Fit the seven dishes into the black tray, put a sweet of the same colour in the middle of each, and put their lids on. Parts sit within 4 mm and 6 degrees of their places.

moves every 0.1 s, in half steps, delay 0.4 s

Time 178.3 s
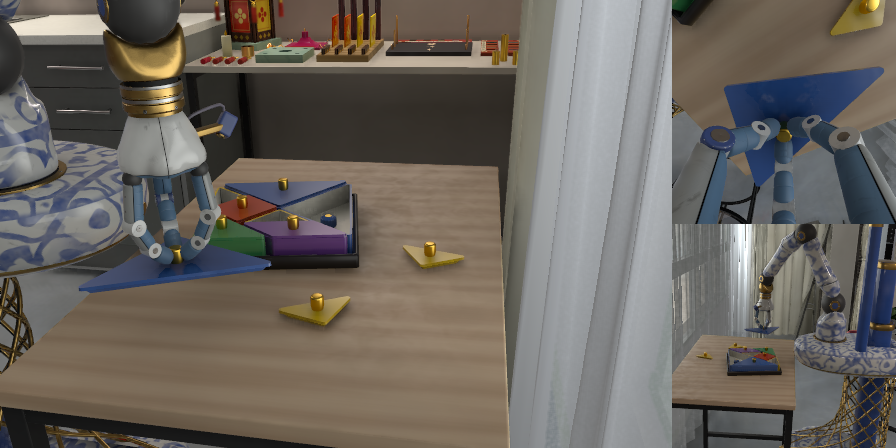C523 R453576410500600500538500407010t500487646i511506646m489506646e417455454

R543498567502462501500
R541498566500460500500
R541500566500460500500
R541500566501462498500
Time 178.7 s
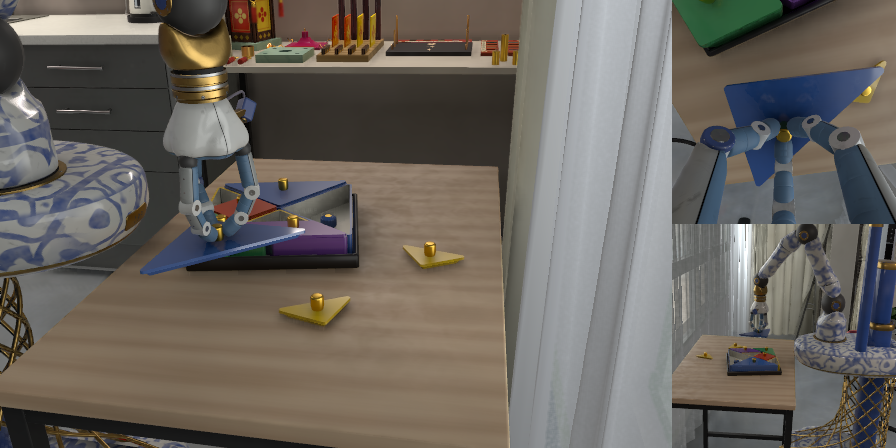C523 R462576424500600500563500422010t500487646i511506646m489506646e418455459

R542498565503462499500
R541496566502460501500
R541500566500460500500
R543500567501462498500
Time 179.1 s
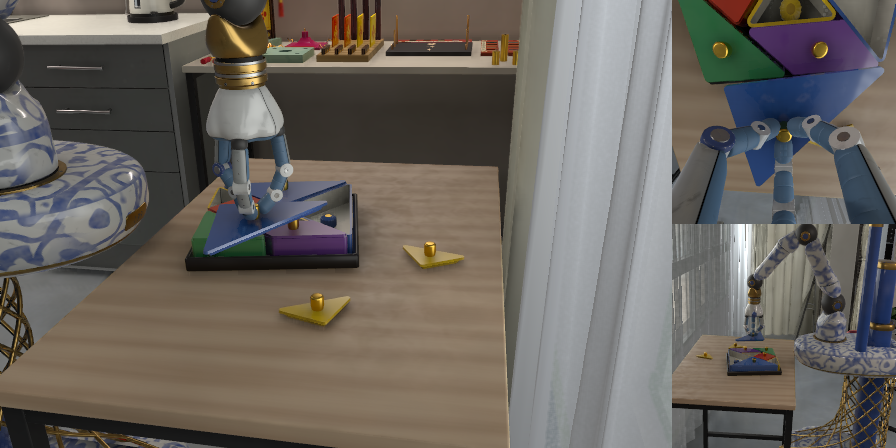C523 R470576437500600500581500441010t500487646i511506646m489506646e420455464

R541498566501462498500
R540500564500462500500
R538502561500464500500
R536504556502466501500
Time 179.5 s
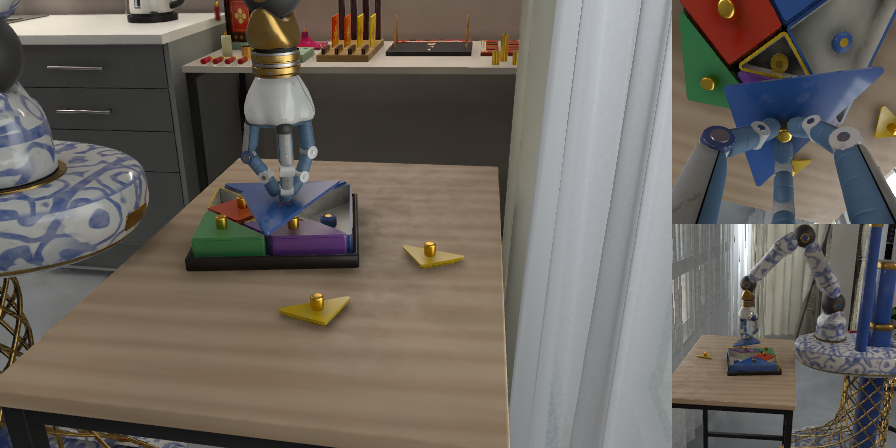C523 R480576453499600500596501471010t500487646i511506646m489506646e423457468

R526506541503474499500i484493491m516492491
R516508527501484498500
R506504513
hold
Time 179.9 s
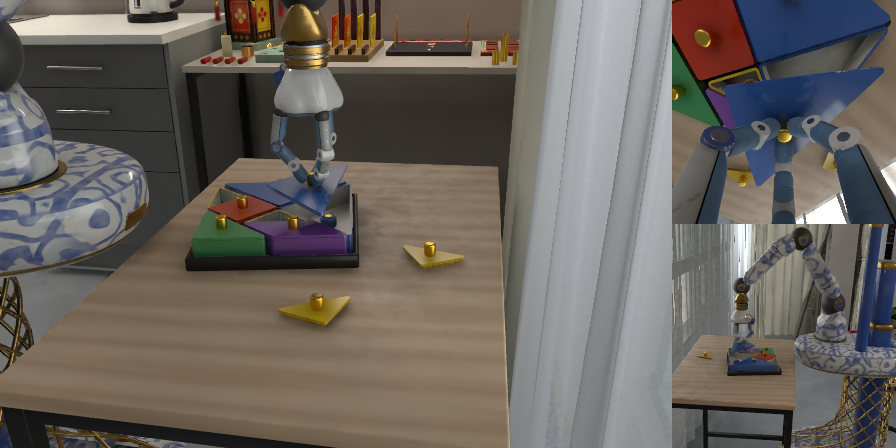C523 R488577467499600500600501498010t500487646i511506646m489506646e427460472

R500500500
hold
R500502500
R501512498
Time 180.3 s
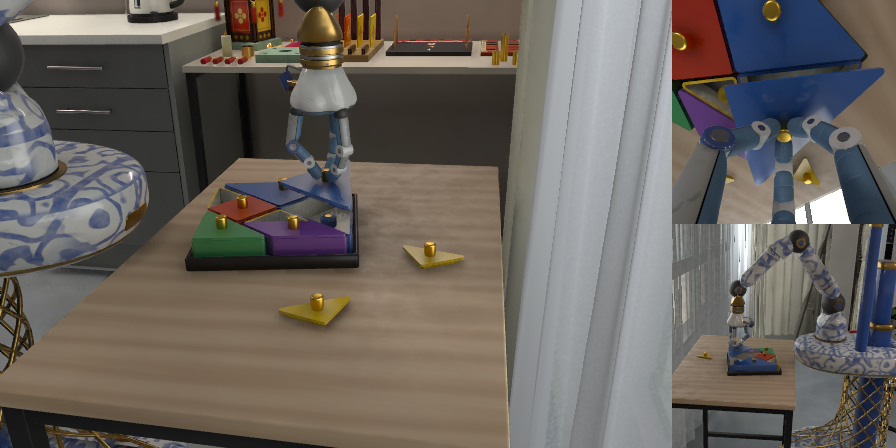C523 R492578474499600500599501512010t500487645i511506646m489506646e430462474

R501524496
R501534496499500502500
R501536498
R500530500
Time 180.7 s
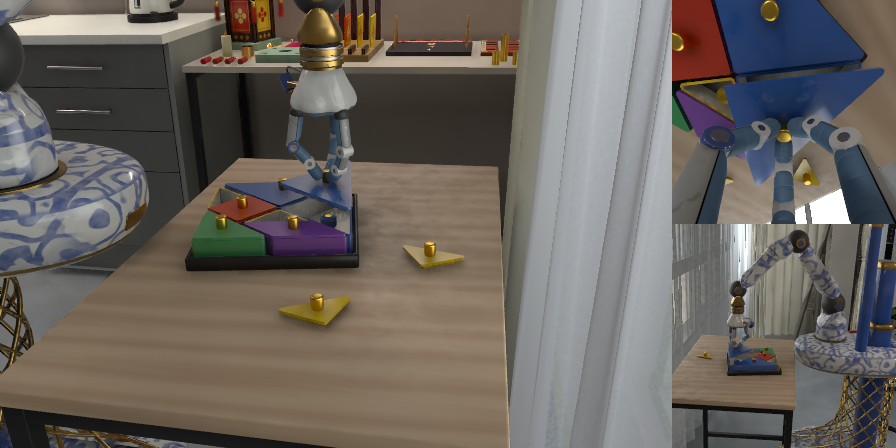C523 R492579474500600500599500512010t500487645i511506646m489506646e430462474

R498520499
R500510500
hold
hold
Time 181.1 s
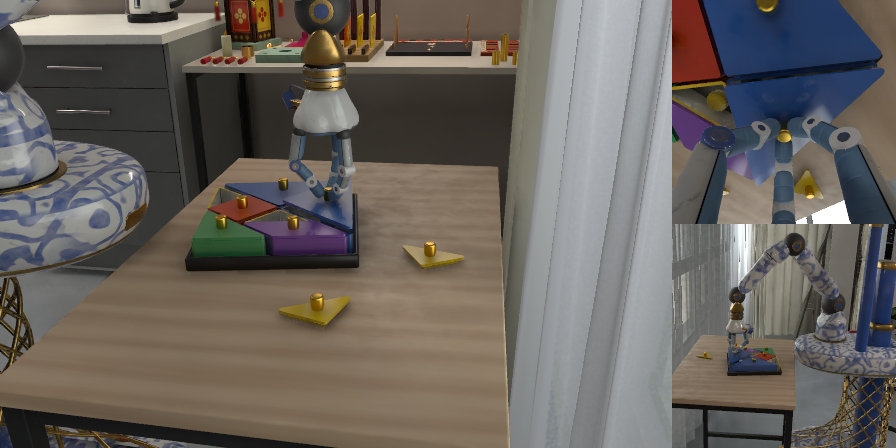C523 R492586473499600500599501512010t500487645i511506646m489506646e434466474

Rt500506498i492496496m509496496
Rt500501500i499500500m501500500
Rt500499500i501501500m499500500
Rt500499500i501501500m499501500
Rt500498500i502501500m498501500
Rt500497500i502501500m498502500
Rt500491500i508505500m492505500
Rm493504500
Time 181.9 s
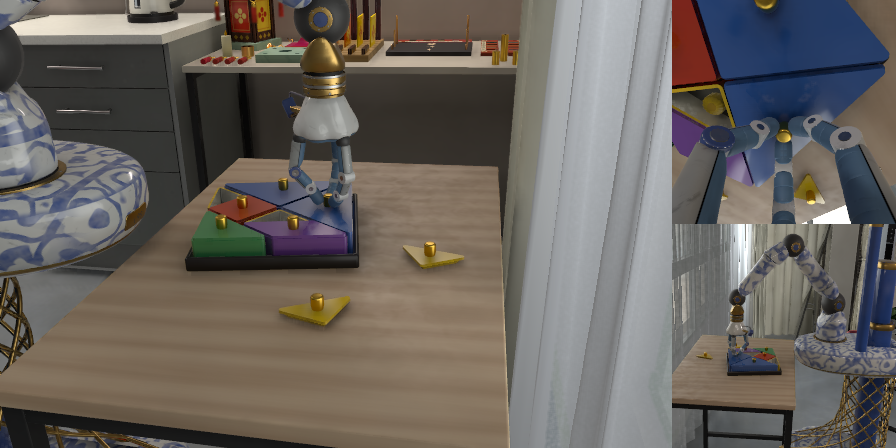C523 R492588473499600500599501512013t500486646i513507646m487507647e436467474

Rm495503500
hold
R498492499
R498480499
